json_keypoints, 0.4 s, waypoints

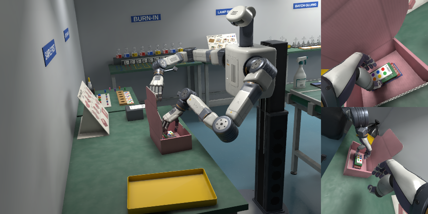R 497 -215 998, 6 16 -99, 34 92 17, 36, tips 15 22 124, 21 72 125, 4 72 125, -12 73 122, -27 75 109. L 493 5 875, 0 -13 -99, -100 -7 1, 48, tips 15 -15 125, 21 -78 125, 4 -78 125, -13 -78 121, -28 -80 109. Base. Camera 815 1592 1544, -16 -94 -31, -98 19 -7
{"right": {"points": [489.2, -233.8, 1116.0, 487.0, -240.2, 993.1, 506.0, -188.9, 1002.6], "thumb": [15.5, 21.6, 123.8], "index": [21.1, 72.0, 125.1], "middle": [3.8, 72.3, 125.1], "ring": [-12.4, 72.8, 121.6], "little": [-27.1, 74.9, 109.3]}, "left": {"points": [492.6, 20.3, 994.2, 458.8, 2.3, 875.5, 526.7, 7.1, 875.0], "thumb": [15.2, -15.2, 124.6], "index": [20.8, -77.9, 125.4], "middle": [4.1, -78.4, 125.2], "ring": [-12.6, -78.0, 121.3], "little": [-28.0, -79.6, 109.4]}, "base": [0.0, 0.0, 0.000]}

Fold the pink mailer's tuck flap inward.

{"right": {"points": [485.5, -202.5, 1156.8, 482.3, -207.5, 1033.8, 510.6, -161.0, 1043.7], "thumb": [15.6, 21.4, 123.8], "index": [21.0, 71.5, 125.1], "ring": [-12.4, 73.7, 121.6], "little": [-27.2, 74.8, 109.3]}, "left": {"points": [483.0, 16.7, 1053.6, 449.4, 14.9, 933.5, 517.8, 10.7, 933.9], "thumb": [15.3, -14.7, 124.6], "index": [20.7, -78.5, 125.4], "middle": [4.1, -79.1, 125.1], "ring": [-12.5, -78.6, 121.3], "little": [-27.9, -81.1, 109.2]}}
